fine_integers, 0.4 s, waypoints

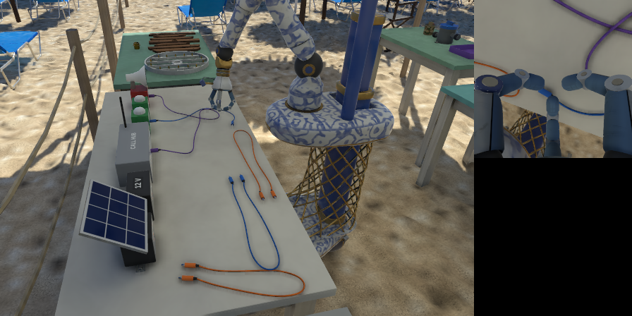R 396 -129 61, 15 30 -94, -34 -88 -34, 26, tips 0 -21 133, 18 11 132, -19 10 133. Base. Camera 656 1270 735, -20 -82 -54, -97 23 1
39566,-12905,6146,-27552,5278,-1315,2586,0,-2070,13271,1803,1060,13222,-1854,1022,13274,0,0,0

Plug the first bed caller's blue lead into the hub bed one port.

35998,-12226,1890,-28287,2455,-518,2572,0,-2066,13279,1797,981,13207,-1843,1023,13281,17,-5,2
